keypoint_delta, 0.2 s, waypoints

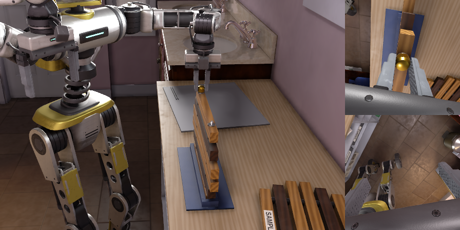R -267 341 820, 0 100 0, -62 0 -78, 110. L 98 504 1188, 0 100 0, 100 0 0, 22. Base. Camera 778, 0 46 89, 100 -1 0

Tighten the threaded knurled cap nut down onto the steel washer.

R500500500 L500500500478500500522500500 B500500500
